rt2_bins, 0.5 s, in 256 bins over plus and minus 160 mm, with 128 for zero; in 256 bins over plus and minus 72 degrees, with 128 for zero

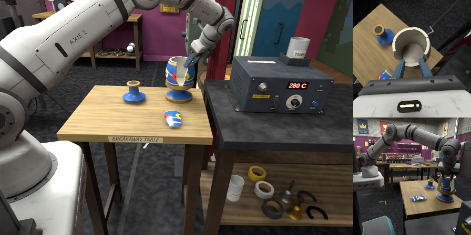R 504 -549 180, 47 32 -82, 54 -84 -2, 39. Camera -360 -228 465, 82 -26 -52, -28 -96 4

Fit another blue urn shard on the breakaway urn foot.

0 128 128 128 128 128 128 130
